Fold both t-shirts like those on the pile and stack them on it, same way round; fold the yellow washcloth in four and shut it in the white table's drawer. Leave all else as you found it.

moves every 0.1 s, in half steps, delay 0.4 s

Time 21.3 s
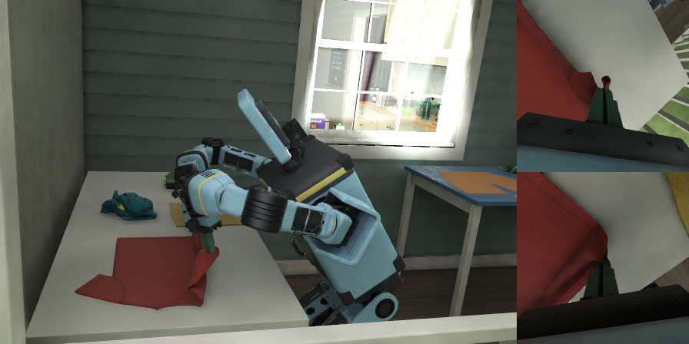C515 R463669660528596506536484592003e462611733 L478654584527596508576484437003e513596520

L500500500
hold
L500500500498498500500
hold
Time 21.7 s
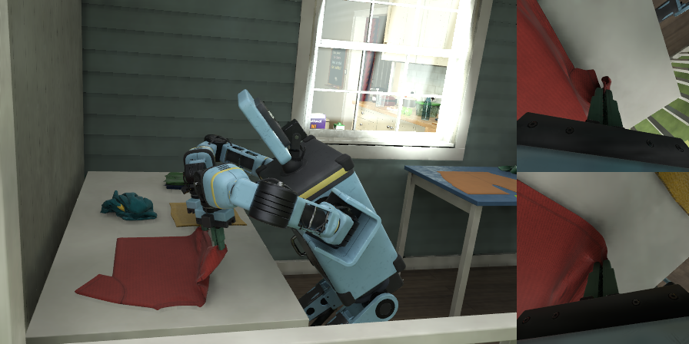C515 R465669661520598504549486586003e463608735 L484652585520598506585486449003e517592518

L500500498
hold
hold
hold
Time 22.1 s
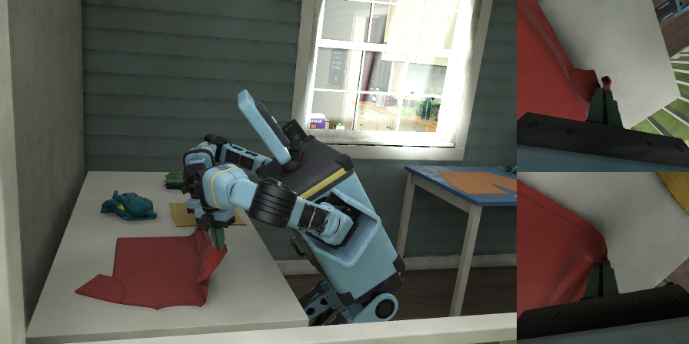C515 R465669661520598505549486586003e463608735 L484652585520598506585486449003e517592519

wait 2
R508504504498490502500 L518508505502510498500
R514506505496480504500 L537516508504520498500
R516508505496478506500 L545520509506522498500
R516508505496478506500 L545522509506522498500
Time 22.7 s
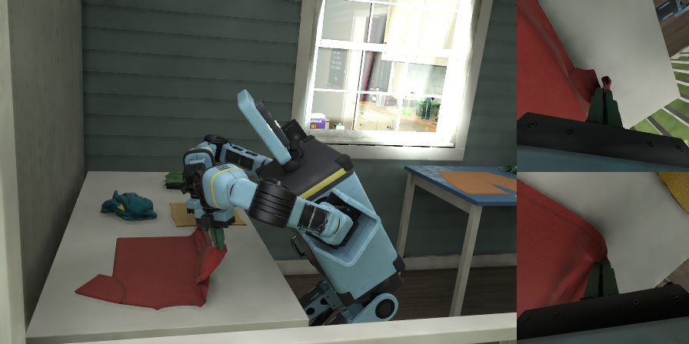C515 R465669661520598505549486586003e463608735 L484652585520598505585485449003e517592519

R516508505494478506500 L545522509506522498500
R516508505494478506500 L545520509506522498500
R516508505494478506500 L545520509506522498500
R516506503496478504500 L541520508506520498500
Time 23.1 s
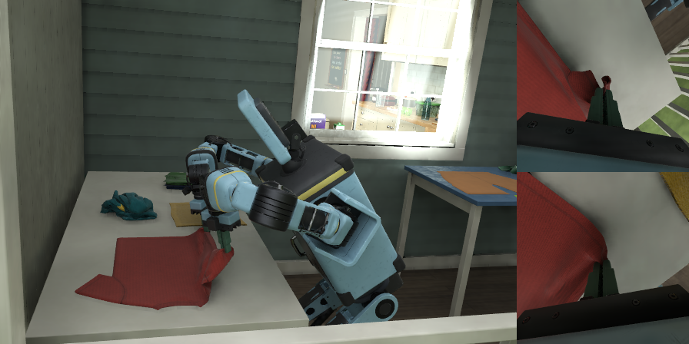C515 R467670662517598504539489591003e463609736 L490655587522597506578486439003e517594517

R510504503498486502500 L524512505504512498500
L508504502
R500500500 L502500500500502500500
hold
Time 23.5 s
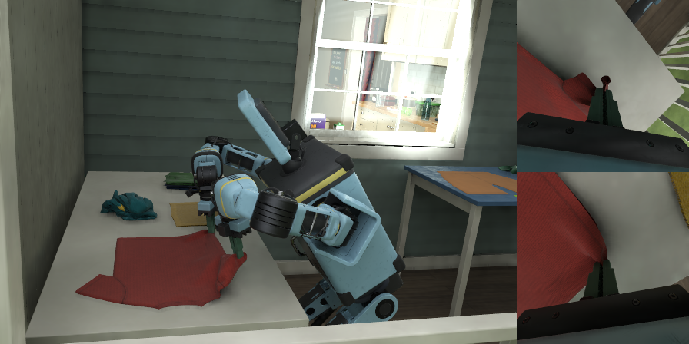C515 R471672663511599503524494597003e464610738 L500660589524597506567488427003e518597515

hold
hold
hold
hold
